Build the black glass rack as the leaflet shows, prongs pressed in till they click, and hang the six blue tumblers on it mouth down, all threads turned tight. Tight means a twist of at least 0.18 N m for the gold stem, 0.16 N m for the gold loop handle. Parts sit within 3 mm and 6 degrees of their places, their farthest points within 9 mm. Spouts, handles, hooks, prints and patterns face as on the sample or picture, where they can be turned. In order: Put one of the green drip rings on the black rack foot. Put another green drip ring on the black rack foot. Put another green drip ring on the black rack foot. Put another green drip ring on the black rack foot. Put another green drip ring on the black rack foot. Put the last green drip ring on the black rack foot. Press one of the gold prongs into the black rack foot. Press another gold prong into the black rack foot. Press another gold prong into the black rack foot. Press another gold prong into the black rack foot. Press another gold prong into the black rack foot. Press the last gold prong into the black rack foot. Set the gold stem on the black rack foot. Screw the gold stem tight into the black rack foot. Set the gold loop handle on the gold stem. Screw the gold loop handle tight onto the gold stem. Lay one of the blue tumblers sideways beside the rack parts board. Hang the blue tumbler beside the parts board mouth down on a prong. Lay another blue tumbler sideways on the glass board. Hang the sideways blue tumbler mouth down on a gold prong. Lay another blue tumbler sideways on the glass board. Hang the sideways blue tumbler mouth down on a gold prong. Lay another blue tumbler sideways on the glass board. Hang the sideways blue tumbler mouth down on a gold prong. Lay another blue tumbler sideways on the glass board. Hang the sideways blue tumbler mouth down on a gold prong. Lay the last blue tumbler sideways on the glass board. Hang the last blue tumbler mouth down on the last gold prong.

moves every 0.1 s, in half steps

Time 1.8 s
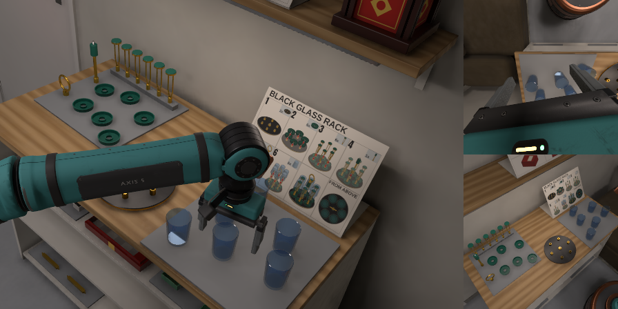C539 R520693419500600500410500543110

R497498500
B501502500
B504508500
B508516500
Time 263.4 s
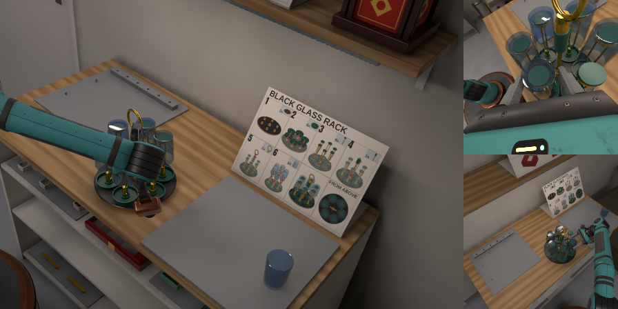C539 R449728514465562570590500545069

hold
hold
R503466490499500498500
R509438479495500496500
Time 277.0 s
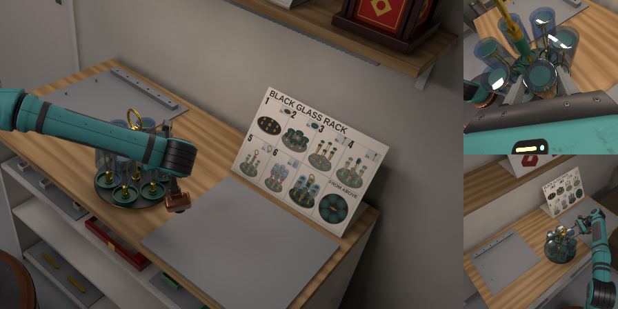C539 R468728520465562570589500545061

R497498500500500500510
R497498500500500500508
hold
hold
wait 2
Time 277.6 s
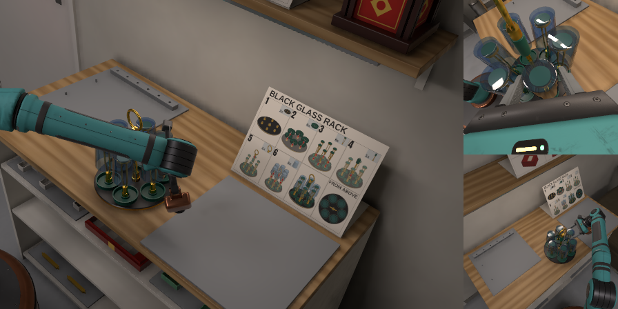C539 R468728520465562570589500545069

R500470490
R506440484
R506404481
R506384488
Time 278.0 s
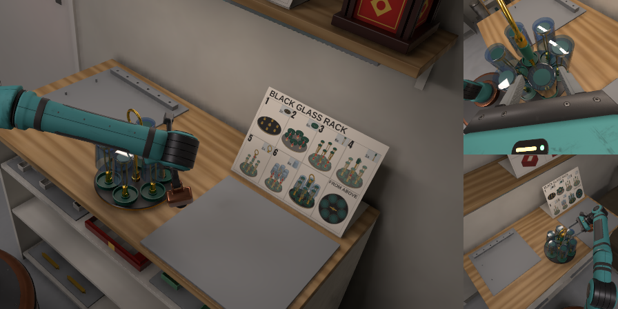C539 R470719518465562570590500545069

R516378501
R532384517500500500540
R560412536500500500540
R582442547501500502529
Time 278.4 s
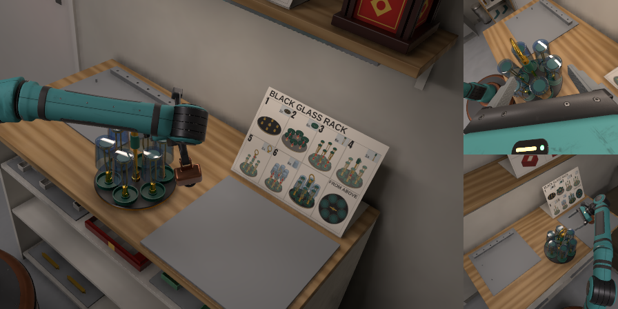C539 R476701521465563570590500545110

R587470529
R571488496
R529494450502500499500
R487496419
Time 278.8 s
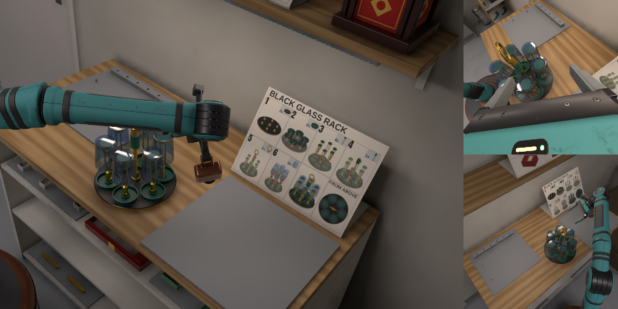C539 R486699519465562570589500545110

R461494410
R458496420
R471498449
R484500474
